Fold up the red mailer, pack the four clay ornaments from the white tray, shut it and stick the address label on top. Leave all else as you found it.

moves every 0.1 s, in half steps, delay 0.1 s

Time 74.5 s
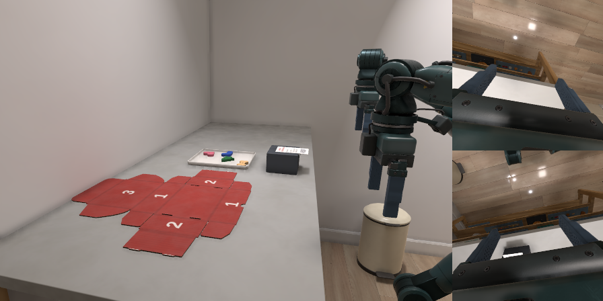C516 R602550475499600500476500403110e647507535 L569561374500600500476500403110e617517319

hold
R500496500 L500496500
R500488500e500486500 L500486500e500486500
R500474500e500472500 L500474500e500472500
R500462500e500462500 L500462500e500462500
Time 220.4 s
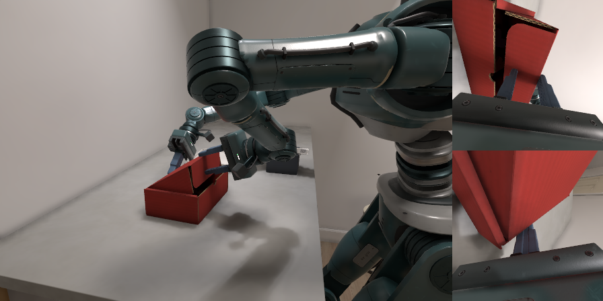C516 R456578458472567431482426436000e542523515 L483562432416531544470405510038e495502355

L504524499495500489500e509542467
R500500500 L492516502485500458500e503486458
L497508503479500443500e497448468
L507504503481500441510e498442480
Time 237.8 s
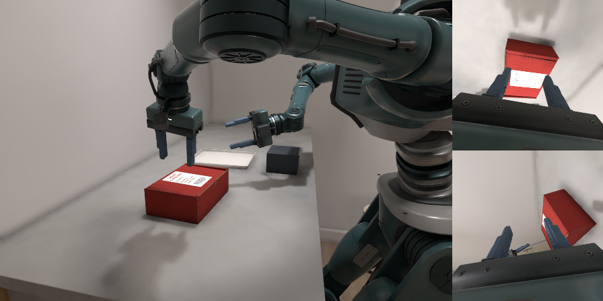C516 R498552474404521482521598504060e579509546 L468553410496596529407486533060e503488328

L478486456
hold
hold
hold
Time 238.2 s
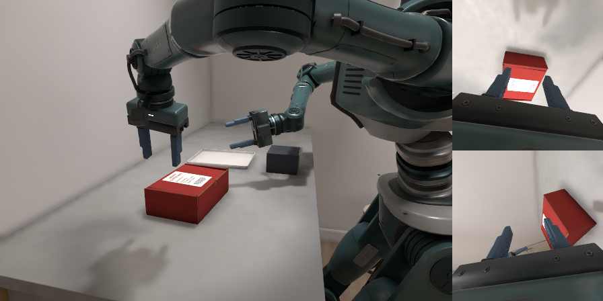C516 R498552474404521482521598504060e579509546 L463550400496596529407486533060e506488322

hold
hold
hold
hold
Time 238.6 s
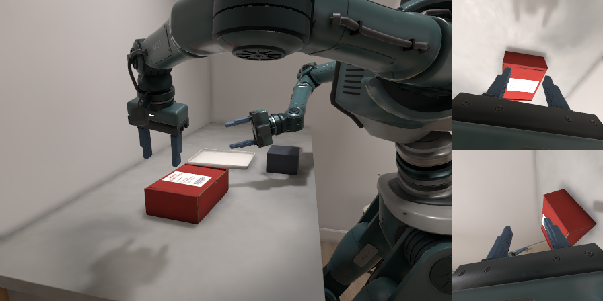C516 R498552474404521482521598504060e579509546 L463550400496596529407486533060e506488323

hold
hold
hold
hold
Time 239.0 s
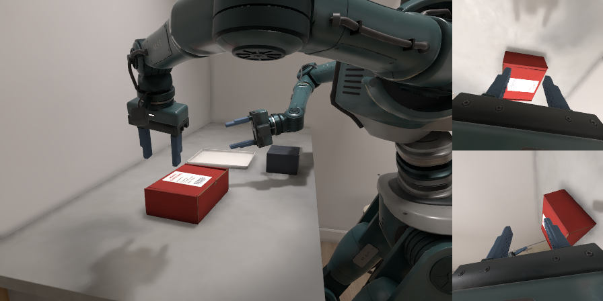C516 R498552474404521482521598504060e579509546 L463550400496596529407486533060e506488323

done
